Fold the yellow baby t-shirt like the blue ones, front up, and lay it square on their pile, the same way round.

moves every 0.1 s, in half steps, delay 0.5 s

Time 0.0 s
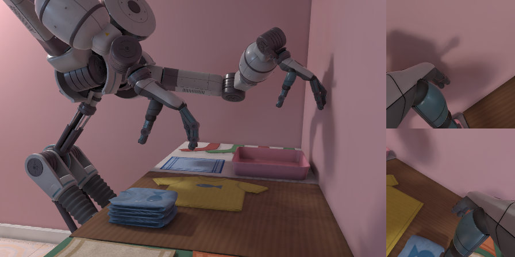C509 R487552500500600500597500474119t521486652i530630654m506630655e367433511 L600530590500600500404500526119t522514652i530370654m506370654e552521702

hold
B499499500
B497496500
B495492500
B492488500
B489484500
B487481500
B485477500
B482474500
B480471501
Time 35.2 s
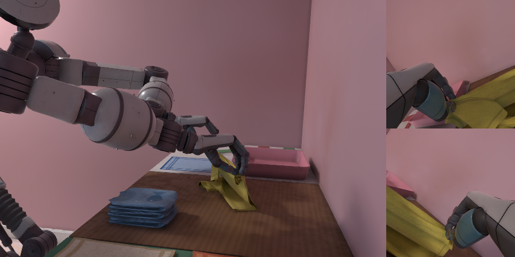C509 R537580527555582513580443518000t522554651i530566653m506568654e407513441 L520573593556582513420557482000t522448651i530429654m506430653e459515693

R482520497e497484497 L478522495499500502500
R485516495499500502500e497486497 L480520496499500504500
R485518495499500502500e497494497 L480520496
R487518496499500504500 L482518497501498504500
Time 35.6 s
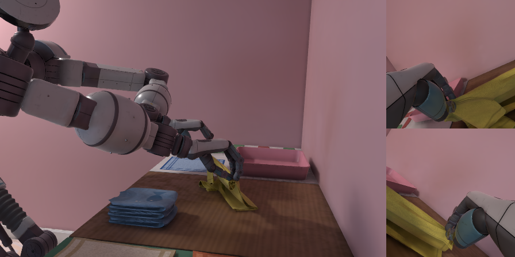C509 R533584527554583512581444518000t522554651i530566653m506568654e405515439 L516577592555583512419556482000t522448651i530429654m506430653e459518692

R487514496 L484516497
R489512496499500502500 L485514495499500502500
R489512496499500502500 L485514495
R490510499499500502500 L486512498499500502500
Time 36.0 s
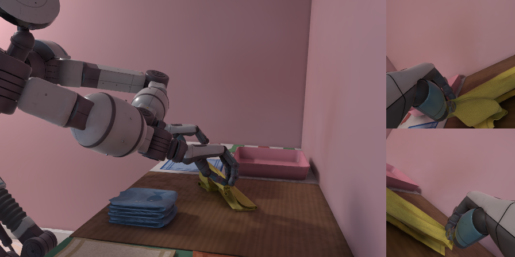C509 R529588526553584512582446519000t522554651i530566653m506568654e404512438 L511582591553584511418554482000t522448651i530429654m506430653e460521691

R492510500499500502500 L490512499
R494508500499500502500 L492508498499500502500
R496506499 L494506498e503494497
Le503494499
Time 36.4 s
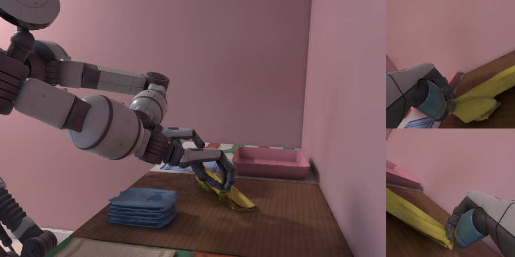C509 R527590525552585512583447519000t522554651i530566653m506568654e403513438 L508585590552585512417553481000t522448651i530429654m506430653e460523690

hold
hold
L500500500
hold
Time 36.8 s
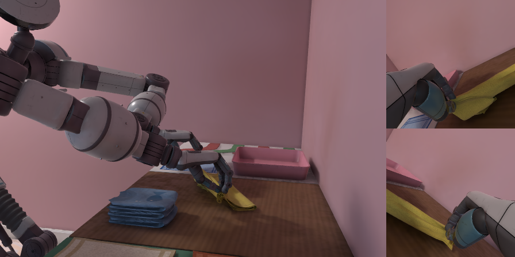C509 R525592525551585511583448519000t522554651i530566653m506568654e403513437 L506587590551585511417552481000t522448651i530429654m506430653e460524689

hold
R500502500
L502500501
R502504501 L504502501
R506504502 L506504502
R508506502501500498500 L506504502501500498500
R508508502501500496500 L506504502501500496500
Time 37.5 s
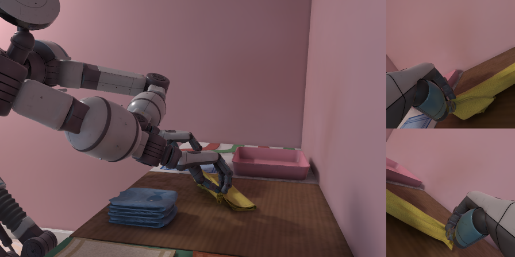C509 R525592525551586511583448519000t522554651i530566653m506568654e403513437 L506587590551585511417552481000t522448651i530429654m506430653e460524689

R508510500 L506504502
R508510500501500496500e506506506 L506506500501500496500
R508510500501500496500e506502506 L506508502501500496500
R506512502501500496500e503504503 L504510501501500496500
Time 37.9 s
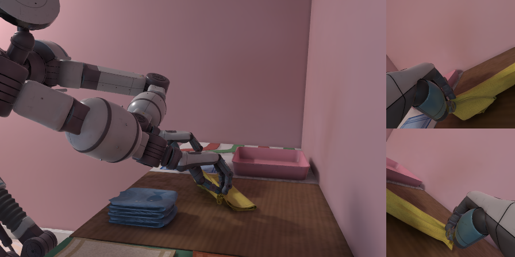C509 R526593525551585511583448519000t522554651i530566653m506568654e403514438 L507588590551585511417552481000t522448651i530429654m506430653e460524689

R502514501501500496500e503508503 L502512501
R498514499e498514499 L500512500501500496500
R496512499501500496500e496512499 L496512501
R492512498e498506499 L492516500
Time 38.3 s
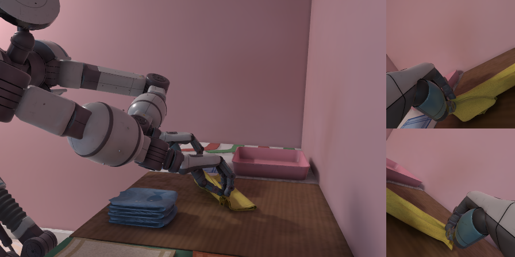C509 R528595525553584512582446519000t522554651i530566653m506568654e404516439 L508589590553584512418554482000t522448651i530429654m506430653e460525689

R490510497e500500500 L490514497499500497500
R490510497e502494501 L489514496
R490508497 L489512496
R488508498 L488512498
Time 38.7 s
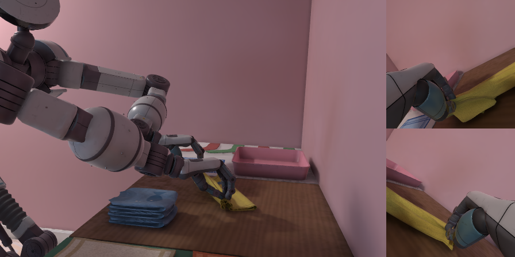C509 R528598526555583513581444518000t522554651i530566653m506568654e404519439 L509591590555583513419556482000t522448651i530429654m506430653e461526688

R486506498 L486510498
R487504496 L486510498
R487506496 L486510498502500501500
R489506496e497494497 L488510498
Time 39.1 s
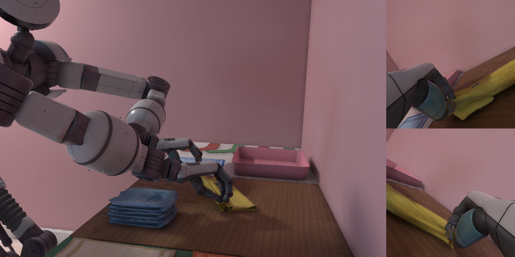C509 R526600525556582513580443518000t522554651i530566653m506568654e404518439 L506594590556582512420557482000t522448651i530429654m506430653e461528687

R489504496e504482501 L489508496
R488502498e504482501 L488508498
R488504498e497494497 L490508499
R490504497e497498497 L490506499
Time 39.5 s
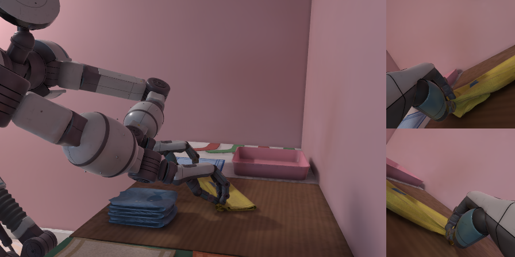C509 R523601524556582513580443518000t522554651i530566653m506568654e402519437 L504596589556582512420557482000t522448651i530429654m506430653e461530686

R492502498 L490506497
R492502498 L492506498
R494500498 L494504498
R494500498 L494502498
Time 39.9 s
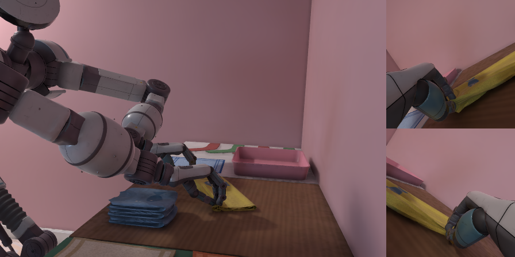C509 R521602524556582513580443518000t522554651i530566653m506568654e402516437 L501598589556582513420557482000t522448651i530429654m506430653e461532685

R496500499 L496502499
Le503494499
R498502499
L500500500
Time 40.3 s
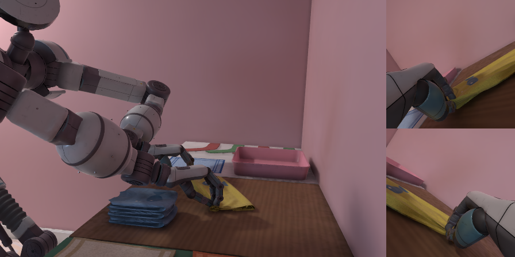C509 R519602523555582513580443518000t522554651i530566653m506568654e401516436 L499599588556582513420557482000t522448651i530429654m506430653e461533684

hold
hold
hold
hold
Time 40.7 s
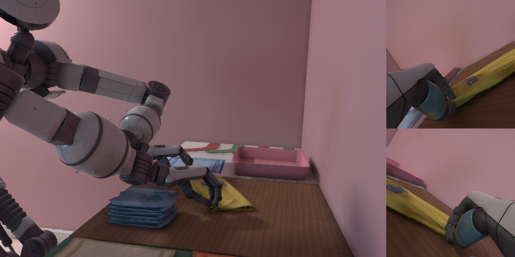C509 R519602523555582513580443518000t522554651i530566653m506568654e401516436 L499599588556582513420557482000t522448651i530429654m506430653e461532684

R500498500 L498498499
Rt502513495i500490496m500496498 Lt501487495i500512496m500504499
R500496500t501501499i500499499m500501499 Lt500498499i500505498m500499500
R498496499t500493502i500503501m500503501 L500498500t499507502i500499500m500497501
Rt499487502i500508501m500507501 Lt499512502i500494501m500493501
R498498499t500490502i500505501m500504501 L498498499t499511502i500495501m500496501
R500496500t500491501i500506500m500505500 L498498499t500509501i500494501m500495501
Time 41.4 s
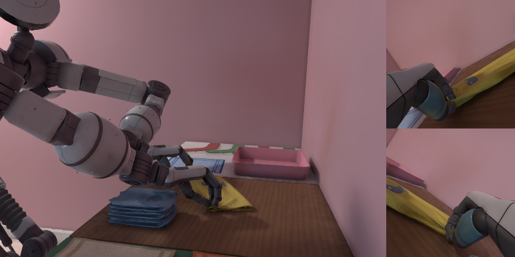C509 R518602523555582513580443518000t522554651i530566653m506568654e401516436 L498599588556582513420557482000t522448651i530429654m506430653e461533684

Rt500496501i500502500m500502500 L498498499t500503500i500499500m500499500
R498498499t500493501i500505500m500505500 Lt500504500i500496500m500496500
R498498499t500495501i500502501m500502501 L500498500t500501500i500499500m500499500
R499498497t500491500i500505500m500505500 L498496499t500504500i500496500m500496500
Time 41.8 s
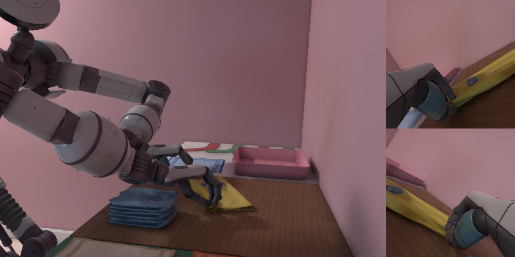C509 R518601523555582513580443518005t521546652i530571654m506572654e401515436 L498599588556582513420557482010t522456653i530426654m506426654e461533684

R498498499t500489500i500506500m500505500 Li500496500m500496500
Rt500489500i500505500 Lt500503500
R500500500t500491501
R498500499t500493501 L500498500
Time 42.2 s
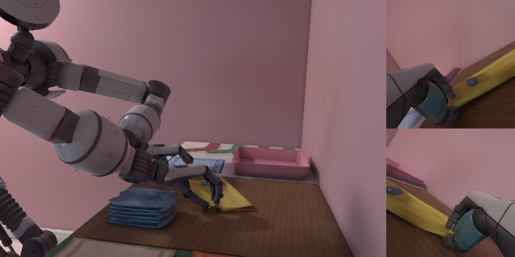C509 R518601523555582513580443518015t521541653i530576654m506577654e400515436 L498599588556582513420557482020t521462653i530422655m506422654e461533684

R496500499 L496496499
R492496500 L492492498
R490492499t499495501 L490488497
R488486498t499497501 L488484498
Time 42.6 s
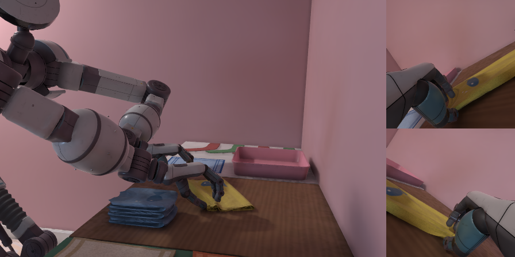C509 R518600523556582513580443518027t522534652i530582655m506582654e400514435 L498598588556582513420557482027t521466653i530418655m506418655e461532684

R488480498t500501500 L488482498t500501500
R488476498499500502500t500507499i500497499m500499499 L488478498499500504500e502486501
R490474497498500506500t500504500i500502500m500502500 L492476498498500506500t500502500i500499500m500499500e503482505
R494474498496500511500t500503500i500502500 L494472498497500510500e499482510
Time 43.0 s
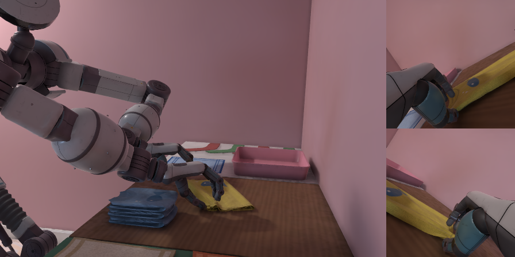C509 R516599523555582513580443518032t522529653i530582655m506582654e399513434 L497597588556582513420557482028t521466653i530418655m506418655e461532684

R496472499496500513500t500499500i500504500 L494472498498500514500t500502500i500498500m500498500e498482514
R497470501496500513500m500502500 L497470501497500516500e497476518
R496472501497500516500 L497472501495500515500t500502500i500498500m500498500
R498472499497500516500t500499500i500501500 L498472499496500513500
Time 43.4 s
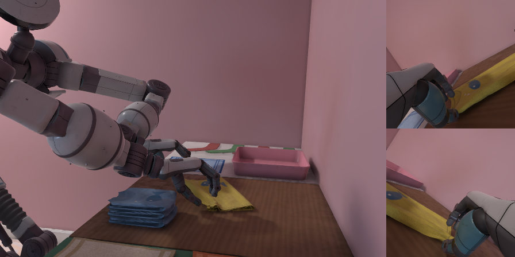C509 R514595522555583513581444518030t521531653i530581654m506582654e398509433 L494593587555583512419556482029t521467653i530418655m506418655e462530684

R500472500496500513500t500499500i500501500m500501500 L498474499496500511500m500498500
R500478500496500511500m500501500 L500478500499500510500m500499500
R500482500497500510500e503466509 L500482500500500508500
R501486498e497484501 L500486500498500506500
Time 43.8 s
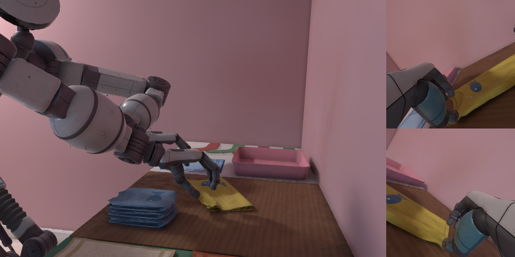C509 R513589522547588511585452519033t521531653i530585654m506584654e399496435 L493587587546588511414548481033t521468653i530416655m506416655e461526687

R501490498499500504500e495496496 L501490498499500504500
L501494498499500502500
hold
hold
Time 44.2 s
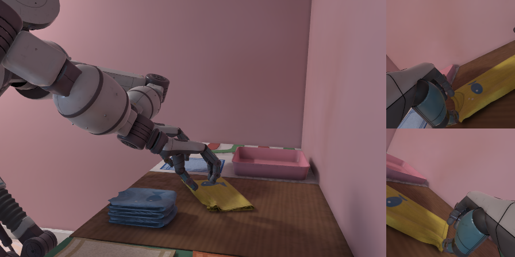C509 R512584522539592509589460521034t521531653i530585654m506586654e401486438 L492582587539592509411540480035t521469653i530415655m506414655e460523689

hold
hold
hold
L503500499
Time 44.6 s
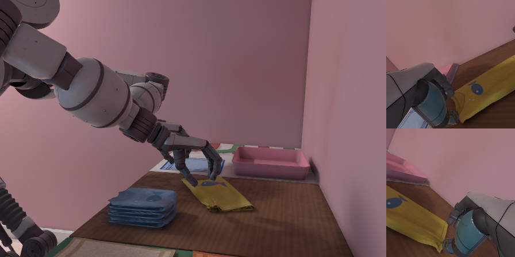C509 R512583522537593508590462521035t521531653i530586654m506586654e401485438 L492580586537593508410538480035t521470653i530415655m506414655e460522690

R498498499500502500500t500499500i500501500 L503500497499502502500i500499500
R495496496502504501500 L504500493499506502500
R494494494502504501500 L505498489499508502500
R492494493501506503500 L509496484501510503500
R492494493501508503500 L510496480501512503500
R490492493501508503500 L513496479501514503500e503486499
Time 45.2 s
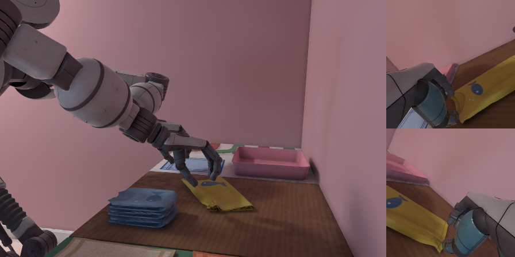C509 R512583522537593508590462520035t521530653i530586654m506586654e401485438 L493580586536593508409537480035t521470653i530414655m506414655e460522690

R488490490502508501500m500501500 L514496475499516504500t501501500m500499500e501484503
R485488487502510501500 L515494471499518504500e501484504
R483490486501512503500 L516494469501520504500
R484488485503514503500 L517494465501522504500
